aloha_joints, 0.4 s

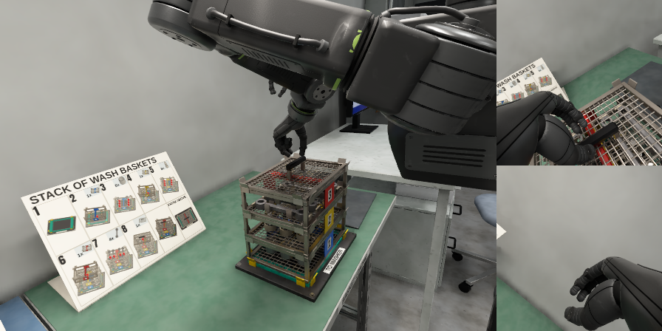R joints 84 69 -68 119 51 -67 53, 564 -279 430, 37 0 -93, 93 0 37, 15, tips 13 26 105, 20 53 105, 5 53 105, -8 34 56, -18 33 50. L joints 114 19 -111 134 60 -68 130, 374 -41 302, -8 -26 -96, -100 1 8, 23, tips 13 -22 104, 20 -57 106, 6 -57 105, -8 -34 54, -18 -33 49. Torso joints 859. Base. Camera 44 579 502, 59 -75 -31, -80 -59 -8
[1.997, 0.325, -1.934, 2.337, 1.056, -1.194, 2.265, 0.28, 0.013, -0.022, 0.104, 0.020, -0.057, 0.106, 0.006, -0.057, 0.105, -0.008, -0.034, 0.054, -0.018, -0.033, 0.049, 1.472, 1.205, -1.180, 2.079, 0.889, -1.178, 0.932, 0.18, 0.013, 0.026, 0.105, 0.020, 0.053, 0.105, 0.005, 0.053, 0.105, -0.008, 0.034, 0.056, -0.018, 0.033, 0.050, 0.859, 0.000, 0.000, 0.000]

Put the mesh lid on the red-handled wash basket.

[2.164, 0.556, -1.858, 2.383, 1.303, -1.160, 2.021, 0.28, 0.012, -0.022, 0.104, 0.020, -0.057, 0.106, 0.006, -0.057, 0.105, -0.008, -0.034, 0.055, -0.017, -0.033, 0.050, 1.473, 1.203, -1.180, 2.077, 0.889, -1.179, 0.932, 0.18, 0.012, 0.025, 0.105, 0.020, 0.053, 0.105, 0.005, 0.053, 0.105, -0.008, 0.034, 0.055, -0.018, 0.033, 0.050, 0.859, 0.000, 0.000, 0.000]
